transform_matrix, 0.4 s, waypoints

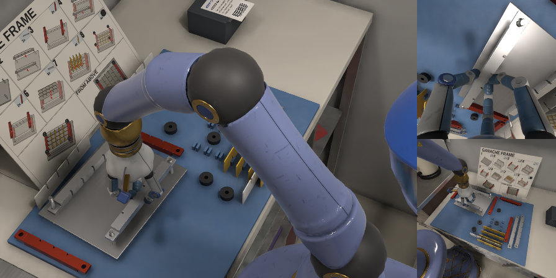R 483 -45 868, -5 -1 -100, 100 -4 -5, 13, tips 0 -22 146, 6 9 142, -7 9 142. Base. Camera 6 505 1912, 31 -55 -78, -88 -48 -2
matrix: 0.044 0.998 -0.052 0.483 0.999 -0.044 -0.010 -0.045 -0.012 -0.052 -0.999 0.868; gripper: 0.013; thumb: 0.000 -0.022 0.146; index: 0.006 0.009 0.142; middle: -0.007 0.009 0.142
base: 0.000 0.000 0.000

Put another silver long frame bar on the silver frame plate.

matrix: 0.044 0.998 -0.052 0.482 0.999 -0.044 -0.009 -0.047 -0.012 -0.051 -0.999 0.862; gripper: 0.000; thumb: 0.000 -0.005 0.138; index: 0.000 -0.001 0.137; middle: 0.000 0.000 0.136
